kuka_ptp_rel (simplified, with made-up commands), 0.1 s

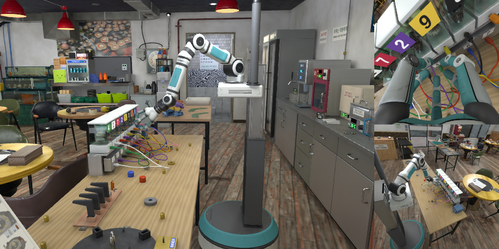R joints -38 56 100 -125 36 -24, 662 324 1040, 79 1 -61, -61 -2 -79, 33, tips 0 -25 147, 24 -7 146, 15 20 146, -15 20 146, -23 -8 147. Torso joints 919. Base. Camera 136 2077 1418, 12 -97 -21, -99 -12 -1

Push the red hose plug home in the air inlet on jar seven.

PTP_REL {A1 -1.25, A2 1.61, A3 -3.63, A4 2.81, A5 -0.32, A6 -2.74}
GRIP(32.8)
